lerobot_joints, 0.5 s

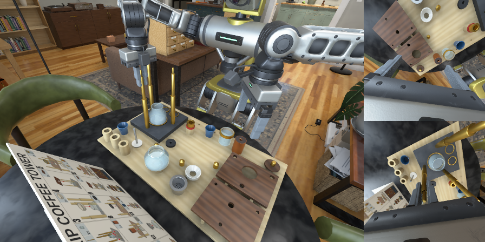R joints 117 37 -110 100 -69 84 157, 442 -154 1007, 0 0 -100, -99 15 0, 13. L joints 116 57 -104 116 -74 91 8, 385 231 1005, 0 0 -100, -76 -65 0, 110. Torso joints 376. Base. Camera 792 312 1296, -61 -47 -64, -64 77 4
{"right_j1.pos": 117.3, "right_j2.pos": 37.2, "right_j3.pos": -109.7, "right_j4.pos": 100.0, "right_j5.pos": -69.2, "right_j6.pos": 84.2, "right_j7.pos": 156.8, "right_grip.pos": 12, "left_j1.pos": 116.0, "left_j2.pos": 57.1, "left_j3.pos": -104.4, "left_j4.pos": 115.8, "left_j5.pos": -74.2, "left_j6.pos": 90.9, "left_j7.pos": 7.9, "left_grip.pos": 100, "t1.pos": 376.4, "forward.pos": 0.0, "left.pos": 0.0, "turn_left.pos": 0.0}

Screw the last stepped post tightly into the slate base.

{"right_j1.pos": 119.0, "right_j2.pos": 37.0, "right_j3.pos": -108.4, "right_j4.pos": 98.8, "right_j5.pos": -67.5, "right_j6.pos": 86.7, "right_j7.pos": 156.4, "right_grip.pos": 22, "left_j1.pos": 107.5, "left_j2.pos": 50.8, "left_j3.pos": -104.9, "left_j4.pos": 111.1, "left_j5.pos": -80.1, "left_j6.pos": 85.1, "left_j7.pos": -14.8, "left_grip.pos": 65, "t1.pos": 376.5, "forward.pos": -0.2, "left.pos": 0.0, "turn_left.pos": 0.0}
